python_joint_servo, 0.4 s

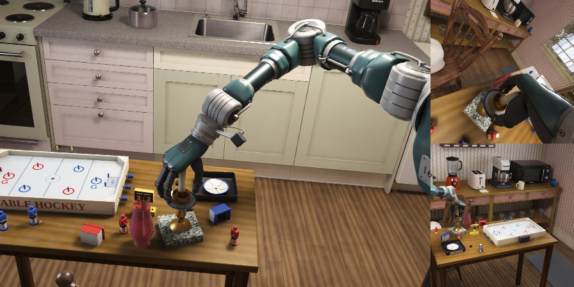R joints 95 86 -115 112 -113 36 -155, 480 -349 127, 0 0 -100, 98 21 0, 58, tips 15 10 124, 24 83 126, 6 84 125, -9 40 66, -22 39 59. Torso joints 602. Camera 743 473 770, -33 -80 -50, -94 34 7
arm.servo_j([1.658, 1.504, -2.005, 1.958, -1.972, 0.634, -2.713])
arm.gripper.move(0.058)
arm.move_thumb(0.015, 0.010, 0.124)
arm.move_index(0.024, 0.083, 0.126)
arm.move_middle(0.006, 0.084, 0.125)
arm.move_ring(-0.009, 0.040, 0.066)
arm.move_little(-0.022, 0.039, 0.059)
torso.move(0.602)

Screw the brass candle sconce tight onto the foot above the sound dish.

arm.servo_j([1.655, 1.509, -2.003, 1.950, -1.940, 0.616, -2.771])
arm.gripper.move(0.053)
arm.move_thumb(0.015, 0.015, 0.124)
arm.move_index(0.024, 0.078, 0.126)
arm.move_middle(0.006, 0.079, 0.125)
arm.move_little(-0.021, 0.039, 0.059)
